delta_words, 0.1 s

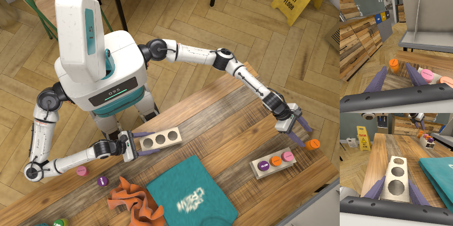R -80 1193 244, 78 57 24, 30 -1 -96, 72. L 595 1114 251, 71 55 -44, -53 0 -85, 69. Base. Camera 1220, 0 95 31, 100 0 0

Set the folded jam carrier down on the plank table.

R left 4 away 11 tipleft 1 close 10 L away 1 B510500498
